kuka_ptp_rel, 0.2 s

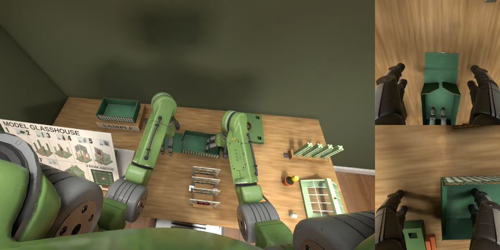R joints -14 -13 33 83 134 128 60, 428 -110 793, 1 1 -100, 3 100 1, 126, tips 19 -74 146, 18 74 146, -18 74 147, -18 -74 147. L joints -10 -22 52 77 52 -137 -120, 428 137 842, 0 0 -100, 100 -2 0, 126, tips 18 75 146, 18 -74 147, -18 -74 147, -18 74 146. Torso joints 735. Base. Head 8 60. Camera 95 9 1566, 50 7 -87, 14 -99 0

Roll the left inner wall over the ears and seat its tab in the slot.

R: GRIP(117.2)
L: PTP_REL {A1 0.90, A2 0.02, A3 0.72, A4 -0.99, A5 0.79, A6 -0.08, A7 2.36}
L: GRIP(124.1)
L: SET_thumb({thumb_x 0.0, thumb_y -6.1, thumb_z -0.4})
L: SET_index({index_x 0.0, index_y 5.3, index_z 0.1})
L: SET_middle({middle_x 0.0, middle_y 5.1, middle_z 0.1})
L: SET_ring({ring_x 0.0, ring_y -5.3, ring_z 0.1})
